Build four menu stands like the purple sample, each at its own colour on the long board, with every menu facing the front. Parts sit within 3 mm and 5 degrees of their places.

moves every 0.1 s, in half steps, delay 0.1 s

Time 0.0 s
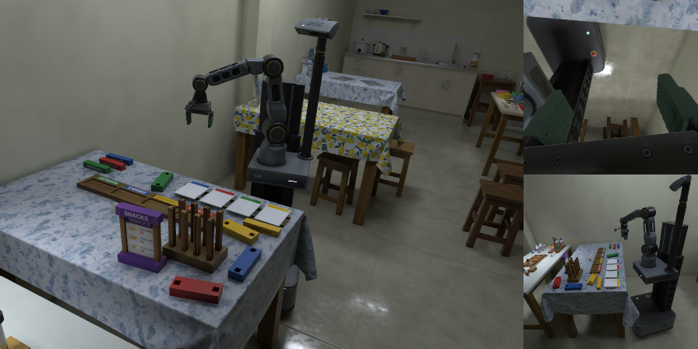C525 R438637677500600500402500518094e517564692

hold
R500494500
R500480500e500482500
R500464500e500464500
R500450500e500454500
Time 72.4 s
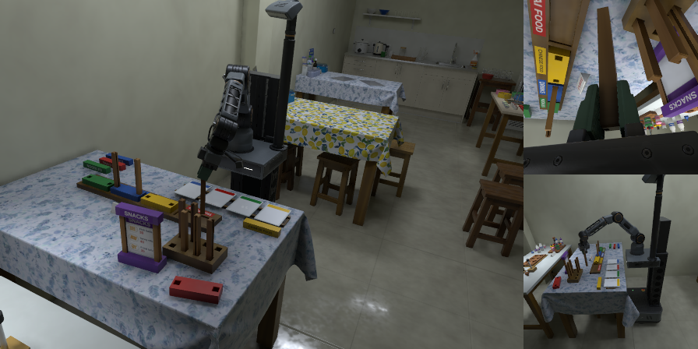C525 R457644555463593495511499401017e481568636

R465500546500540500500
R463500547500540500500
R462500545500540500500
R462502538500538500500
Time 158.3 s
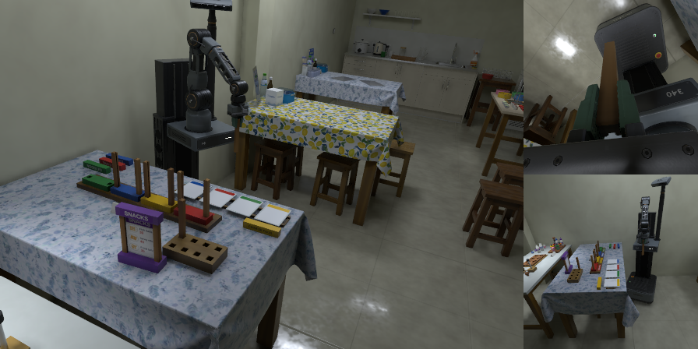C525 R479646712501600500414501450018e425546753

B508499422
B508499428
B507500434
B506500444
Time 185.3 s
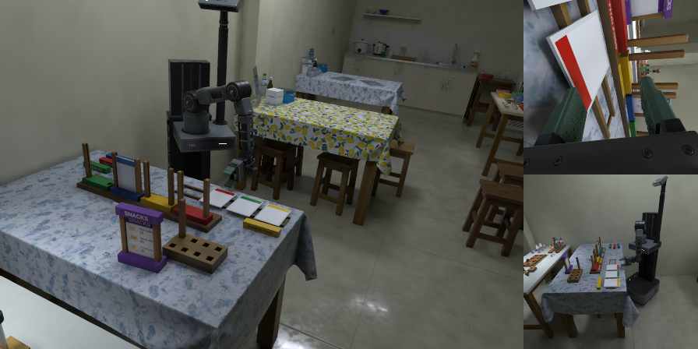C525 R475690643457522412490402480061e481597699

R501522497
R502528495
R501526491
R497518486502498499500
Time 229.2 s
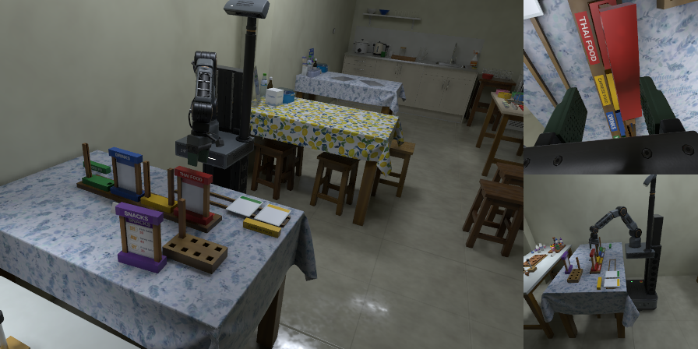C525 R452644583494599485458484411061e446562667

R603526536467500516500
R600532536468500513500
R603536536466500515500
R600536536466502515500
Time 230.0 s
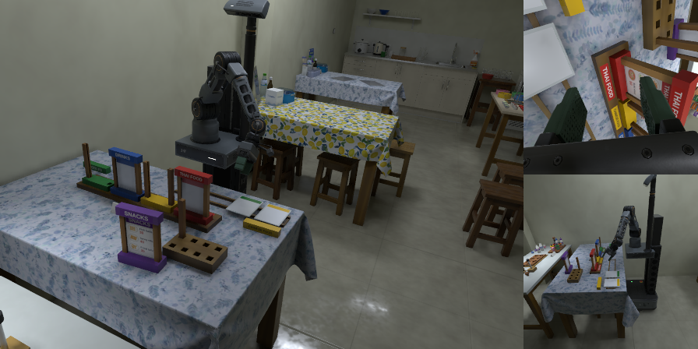C525 R495657598472577442467436431061e470562676

R596544534466500515500
R593548533466500515500
R592552535466502515500
R589560534467500516500
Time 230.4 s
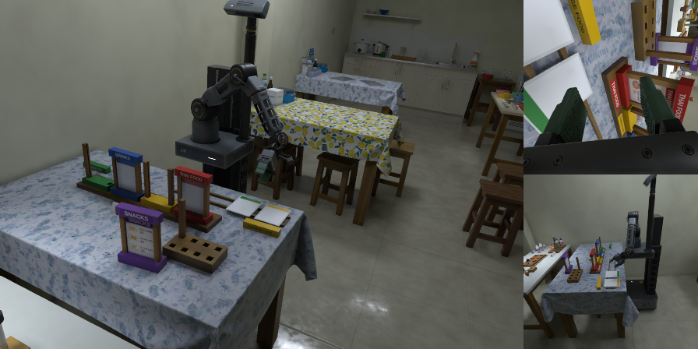C525 R515666605465557426475418448061e488575676

R582564532469500515500
R569572527469500515500
R552574521472500513500
R531560512480498510500
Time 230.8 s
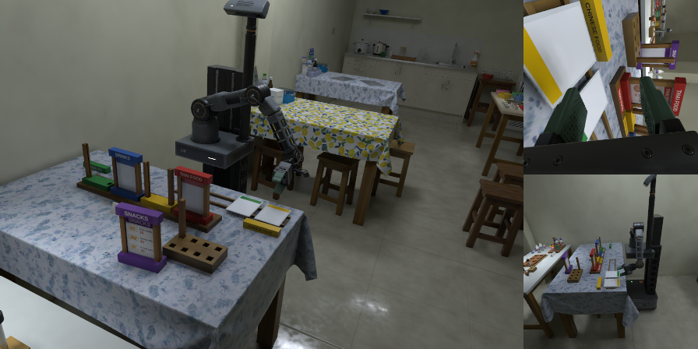C525 R533680612459534416485406469061e505598679

R514542505486498505500
R503520500492500503500
hold
hold
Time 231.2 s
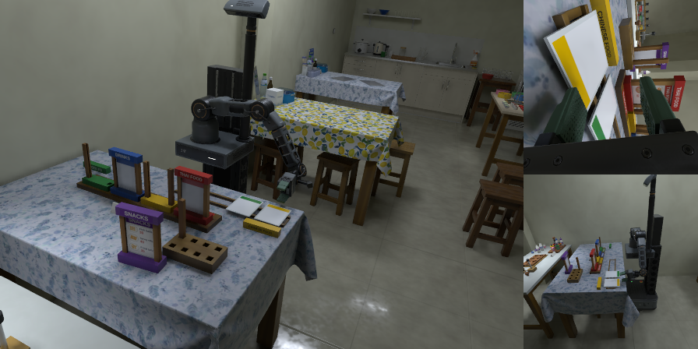C525 R537689614457522412490402480061e510613680

hold
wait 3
R500500497
hold
R500500500
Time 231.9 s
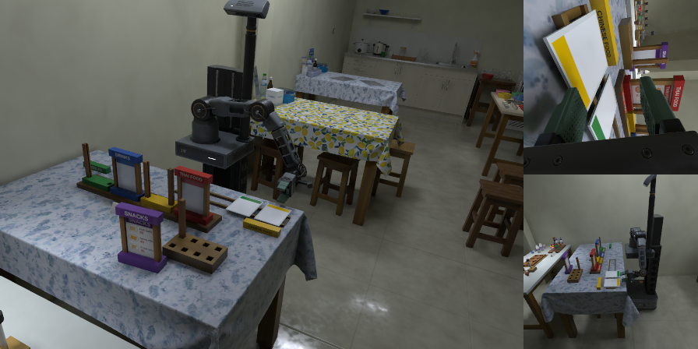C525 R537689613457522412490402480061e510613680

hold
R500502500
R502512499
R502522499
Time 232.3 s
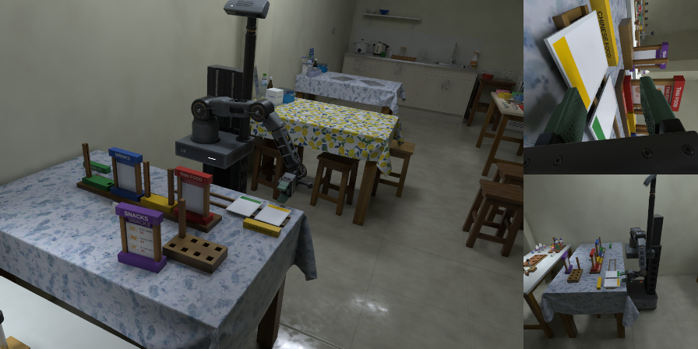C525 R537690613457522412490402480061e510613680

R500528497502498499500
R501528494
R499522488
R495512484
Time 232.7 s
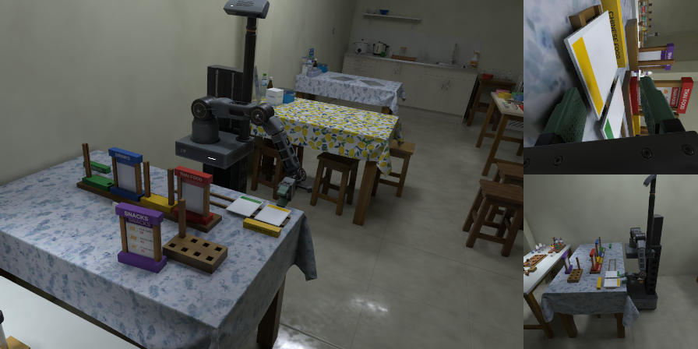C525 R537696612458523412490403479061e510619679

R490506480
R489502478
R489500478
R489500478500500500460
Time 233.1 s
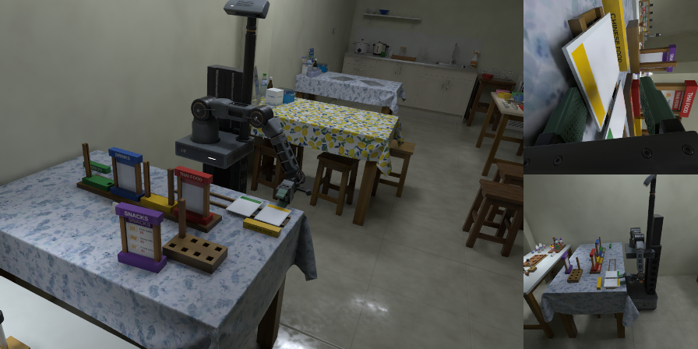C525 R536696608458523412490403480061e510620677

R492500486500500500460
R497500492500500500460
hold
hold
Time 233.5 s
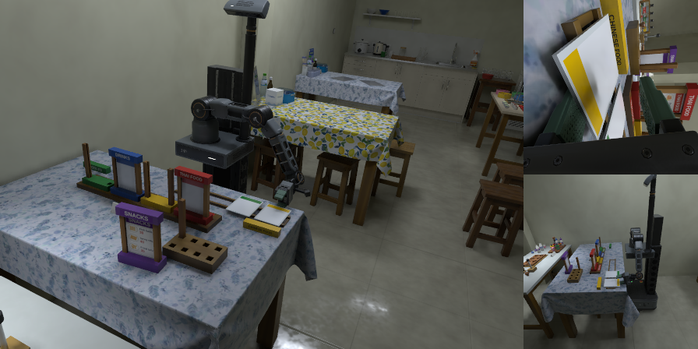C525 R535696606458523412490403479057e509620675

R500500500500500500460
R500500500500500500460
R500500500500500500465
hold
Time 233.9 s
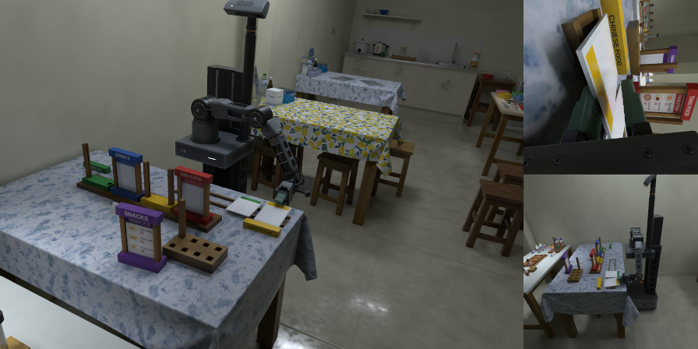C525 R535697606458523412490403479021e509620675

hold
hold
hold
R500482500
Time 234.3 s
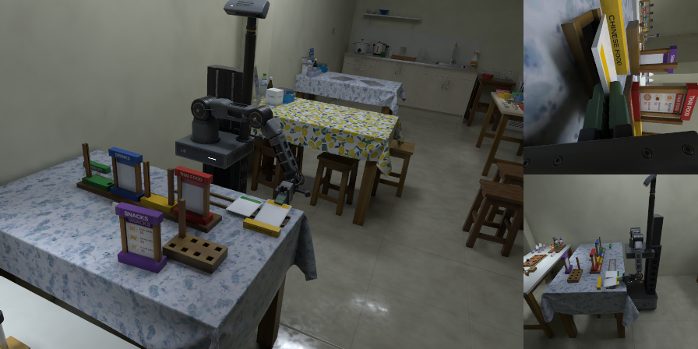C525 R535697606458523412490403479003e509620675

R500462500
R498434501508500497500
R496412501515500494500
R492394499519500491500
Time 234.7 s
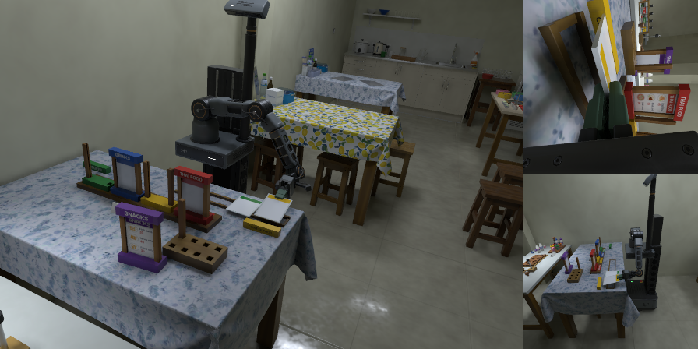C525 R534687606459527413489404476003e508612675

R483388497520500490500
R475390496522500489500
R468390496522502489500
R458394496523502491500
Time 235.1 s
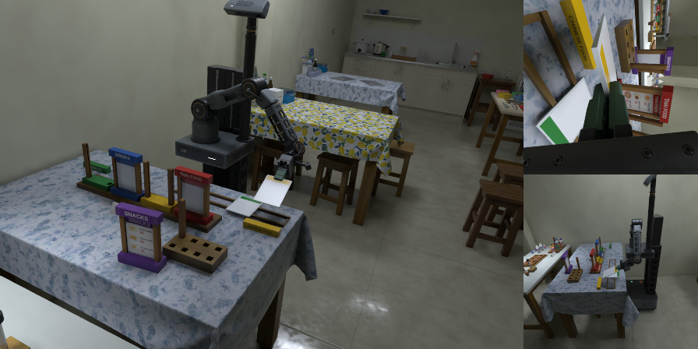C525 R529661605462545419481411459003e496582678

R449398495523500491500
R440404492522500489500
R431410491522502489500
R424416491520502490500
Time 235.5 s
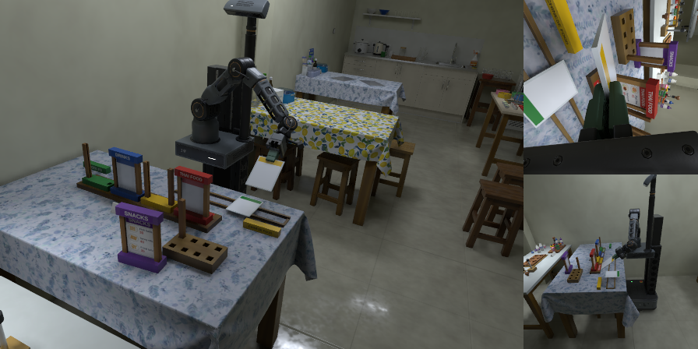C525 R519644604466559427475419447003e483568681

R416420489522500489500
R407430488523500491500
R403438489523500491500
R400444488521500492500
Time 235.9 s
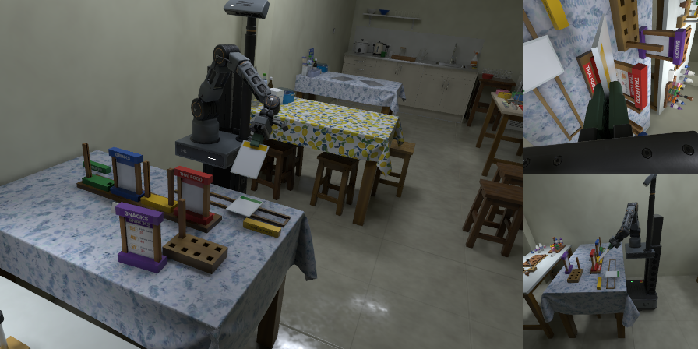C525 R501628602471572437469431435003e466555687

R396448489522500489500
R393458489523502491500
R391462485523500491500
R389468487523500491500
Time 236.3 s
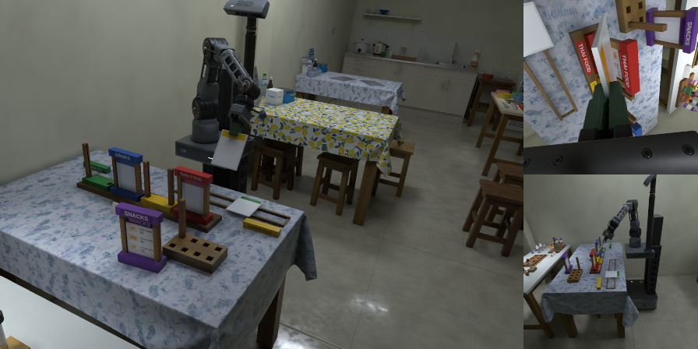C525 R479618600477584450464445424003e452550693

R387470488522500489500
R387474488521500492500
R389476487521500492500
R387478488523500491500
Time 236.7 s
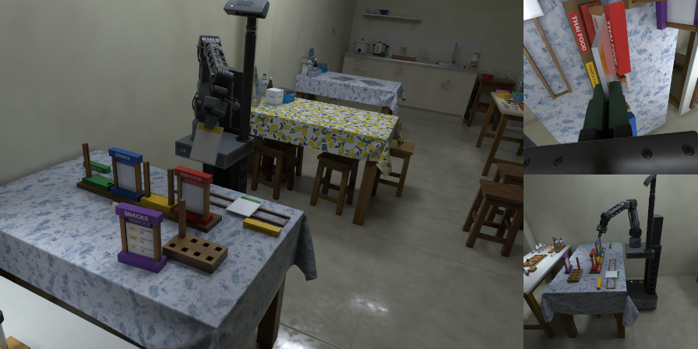C525 R453612596484593466460463416003e444549694

R387480488523500491500
R386484486523500491500
R385488487522500489500
R386496489520500490500
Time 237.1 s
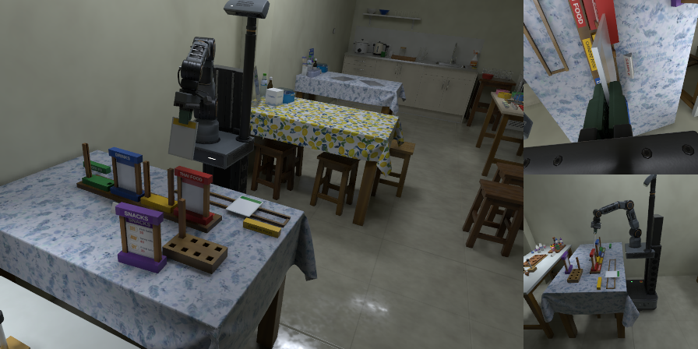C525 R432608594491598480459478412003e440550689

R387504488521500492500
R404522490520500493500
R425536492517500493500
R456538497511500495500
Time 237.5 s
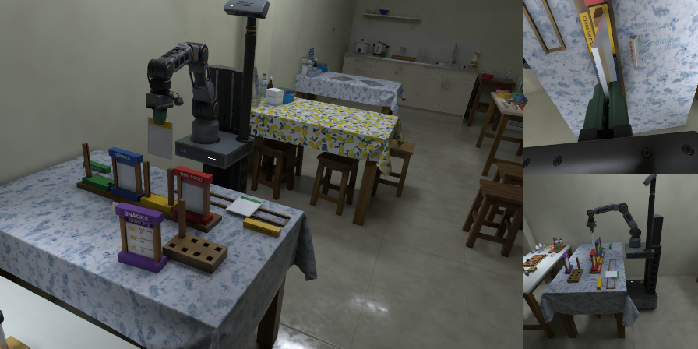C525 R411611592498600495458494410003e432555677

R479534498508500497500
R496520501504500499500
R500508500
hold
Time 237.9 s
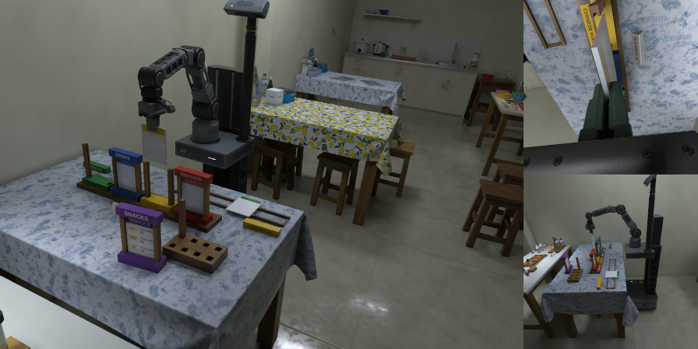C525 R406616591500600500458500409003e429559672

hold
R512500506502500506500
R524502512505500514500
R528504512507500517500
R522504506508500514500
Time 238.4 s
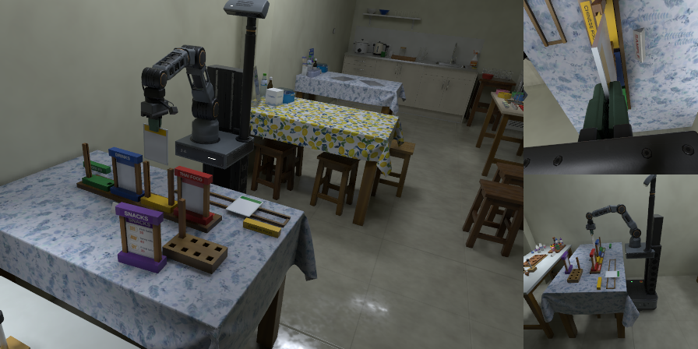C525 R409617592495600502458500409003e430558673

R511508502
R504514502
R500518500
R500518500
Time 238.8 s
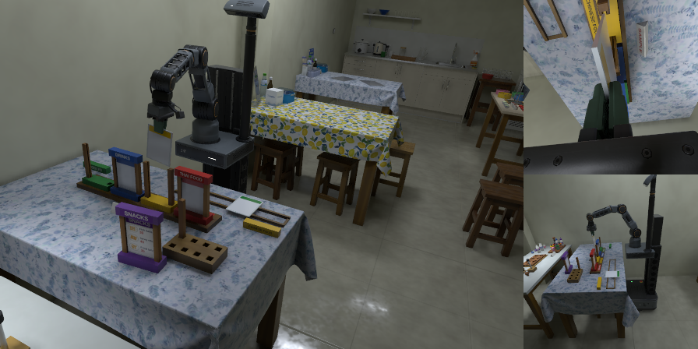C525 R412619593489599505458500409003e432558673

R502512499
R502506499499500498500
R494506502495500494500
R487512507493500487500
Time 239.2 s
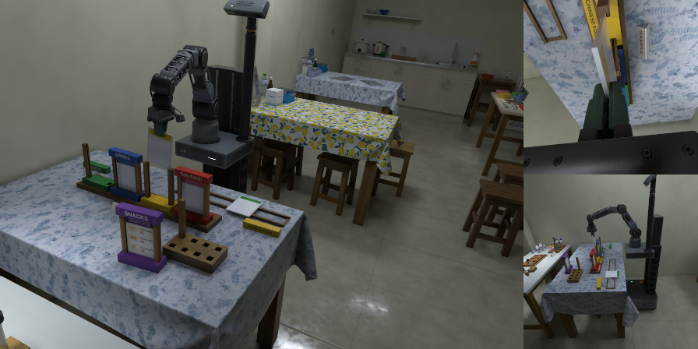C525 R412622593490599505458500409003e432558672

R483516510493500487500
R483520507495500489500
R489514505497500492500
hold
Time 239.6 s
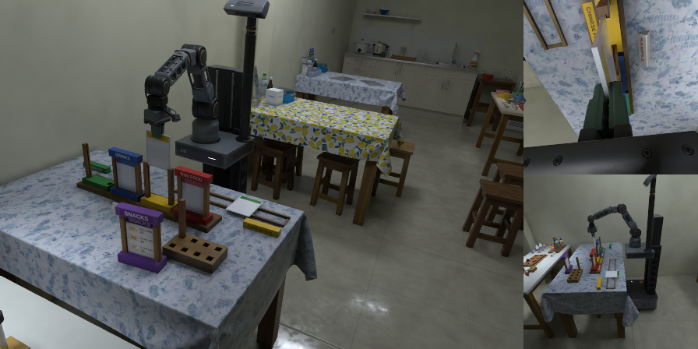C525 R409625595498600500458499409003e430557674

hold
hold
R500518500
R500542500
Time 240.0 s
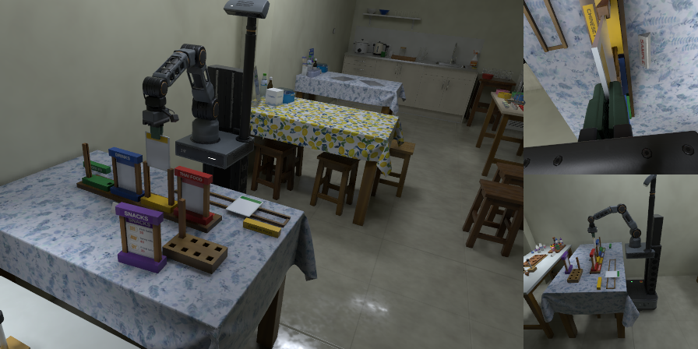C525 R408626595499600500458500409003e430557674

R500570500
R500588500
R500598500
R501600502
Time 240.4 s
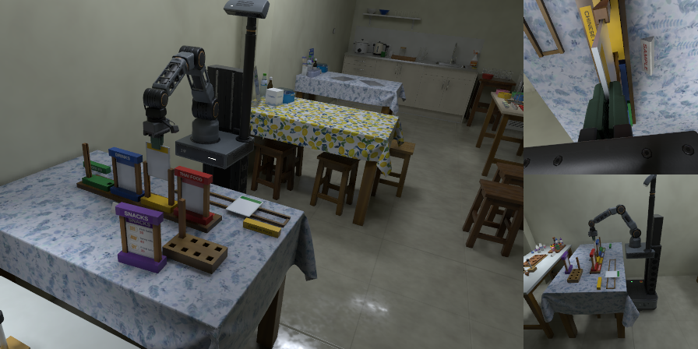C525 R408639595499600500458500409003e429559671

R501590502
R500574500
R500554500
R500536500
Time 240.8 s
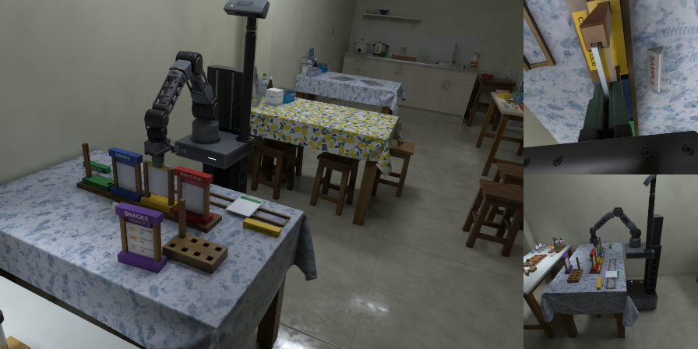C525 R408658595499600500458500409003e427564665

R501516502
hold
R500504500
hold
